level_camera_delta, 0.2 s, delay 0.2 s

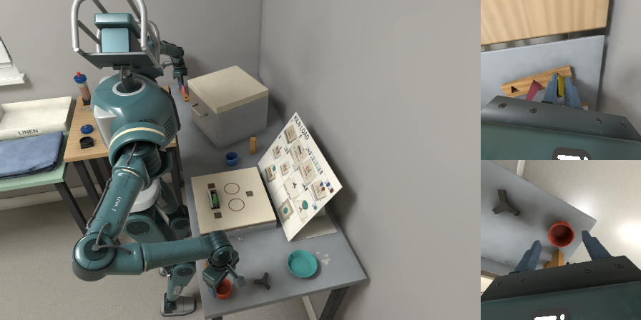R -53 963 473, 1 100 0, -60 1 -80, 78. L -344 1007 1696, 0 100 0, 13 0 99, 14. Base. Camera 1038, 0 69 73, 100 0 0

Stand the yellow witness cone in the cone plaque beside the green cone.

L499482498500501500495 B500500500
